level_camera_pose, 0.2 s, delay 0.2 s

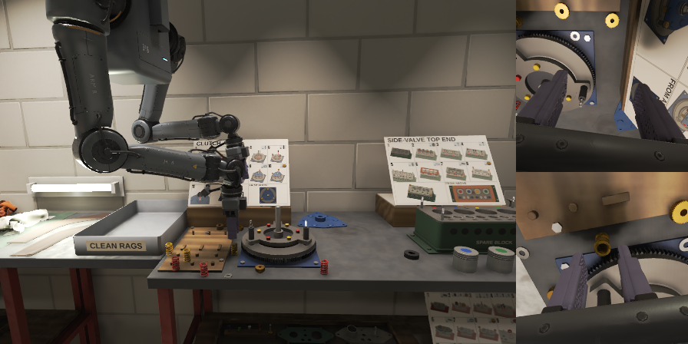R -87 349 859, 0 100 0, 5 0 100, 37. L -65 211 1051, 19 98 -4, 23 0 97, 76. Base. Camera 419, 0 18 98, 100 2 0
R478587465500600500505500600037 L484553513519598496523500597076 B500500500

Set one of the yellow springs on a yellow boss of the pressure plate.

R478592465501600500505500600037
